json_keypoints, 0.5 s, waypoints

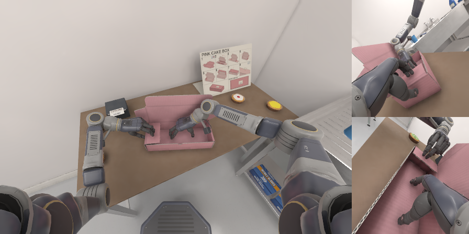R 483 -35 15, -3 3 -100, -5 100 3, 96, tips 15 -12 123, 24 105 124, 7 107 125, -10 40 66, -21 39 60. L 455 140 72, 6 -55 -83, -2 83 -56, 41, tips 14 -17 124, 23 -72 125, 7 -73 125, -10 -40 66, -21 -39 60. Base. Head 0 50. Camera 107 1 629, 64 0 -77, 0 -100 0
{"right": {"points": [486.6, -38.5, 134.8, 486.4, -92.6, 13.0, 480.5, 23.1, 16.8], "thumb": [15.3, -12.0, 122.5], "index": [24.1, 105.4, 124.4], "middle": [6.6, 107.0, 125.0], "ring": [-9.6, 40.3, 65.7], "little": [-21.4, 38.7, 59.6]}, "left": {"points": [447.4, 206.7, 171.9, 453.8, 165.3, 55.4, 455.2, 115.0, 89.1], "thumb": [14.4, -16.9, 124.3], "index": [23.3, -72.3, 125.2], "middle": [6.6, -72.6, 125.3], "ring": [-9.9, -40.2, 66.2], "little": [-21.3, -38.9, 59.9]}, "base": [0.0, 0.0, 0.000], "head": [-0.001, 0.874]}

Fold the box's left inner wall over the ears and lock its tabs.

{"right": {"points": [486.6, -40.5, 119.5, 484.7, -92.9, -0.1, 479.2, 10.4, -0.6], "thumb": [15.1, -7.9, 122.8], "index": [24.3, 106.5, 124.3], "middle": [6.3, 83.2, 128.1], "ring": [-9.6, 40.4, 65.4], "little": [-20.9, 38.7, 58.9]}, "left": {"points": [444.1, 165.8, 174.0, 454.2, 165.1, 51.7, 455.8, 115.6, 62.7], "thumb": [15.0, -25.0, 123.3], "index": [23.4, -67.2, 124.4], "middle": [6.6, -66.4, 124.3], "ring": [-9.9, -40.2, 65.2], "little": [-20.9, -39.7, 59.3]}, "base": [0.0, 0.1, 0.000], "head": [0.001, 0.874]}
